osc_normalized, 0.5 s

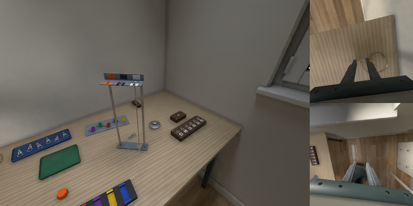R 516 -478 493, 0 0 -100, -68 -73 0, 37. L 159 878 41, 0 0 -100, 55 83 0, 37. Base. Camera 136 35 563, 80 32 -50, 37 -93 0

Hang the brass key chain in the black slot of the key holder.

[0.000, 0.000, 0.000, 0.000, 0.000, 0.000, 0.43, 0.005, -0.006, -0.031, 0.000, 0.000, 0.000, 0.49, 0.000, 0.000, 0.000]
